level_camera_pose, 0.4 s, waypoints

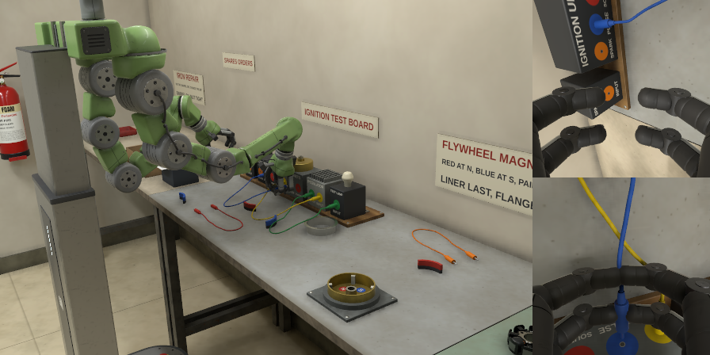R 2 628 1826, -20 93 32, -48 -37 79, 0, tips 17 -5 129, 18 4 130, -18 10 128, -18 -10 128. L -174 523 1991, 53 76 37, -72 64 -28, 25, tips 19 20 131, 18 -20 130, -18 -20 131, -18 21 131. Base. Camera 673, -2 30 95, 100 5 0
R501657707480593532452463579000t500500500i500500500m500500500r500500500 L457631748553576537428564472025t500500500i500500500m500500500r500500500 B500500500

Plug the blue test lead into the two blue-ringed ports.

R503657708480593532452463579000t501523478i500466463m500466469r500534469 Lt500501500i500499500m500499500r500501500
